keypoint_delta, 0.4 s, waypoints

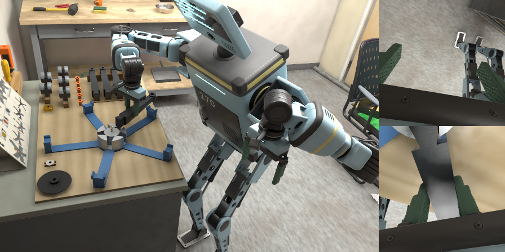R -166 817 1217, 0 100 1, -81 -1 59, 34. L 266 655 738, 0 100 0, -61 0 79, 110. Base. Camera 930, 5 58 81, 100 -9 0

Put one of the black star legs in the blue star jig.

R499511500474499521530500481
